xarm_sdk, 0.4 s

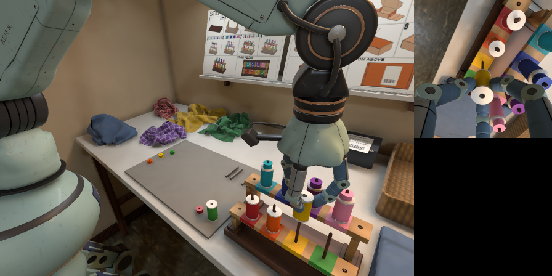R 273 -539 966, 1 -2 -100, 100 1 1, 22, tips 0 -19 146, 16 9 146, -17 10 146. Base. Camera -17 -615 1228, 62 64 -46, 69 -72 -8
arm.set_servo_cartesian([273.0, -539.3, 966.3, 179.4, 1.1, 90.5])
arm.set_gripper_position(134)
arm.move_thumb(0.0, -19.4, 146.0)
arm.move_index(15.8, 9.2, 146.1)
arm.move_middle(-17.4, 9.7, 146.1)
base.move(0.0, 0.0, 0.0)

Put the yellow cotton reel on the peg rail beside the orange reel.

arm.set_servo_cartesian([272.8, -539.0, 937.8, 179.4, 1.2, 90.5])
arm.set_gripper_position(46)
arm.move_thumb(0.0, -12.5, 142.9)
arm.move_index(5.9, 3.7, 141.2)
arm.move_middle(-7.6, 4.7, 141.5)
base.move(-0.1, -0.1, 0.0)
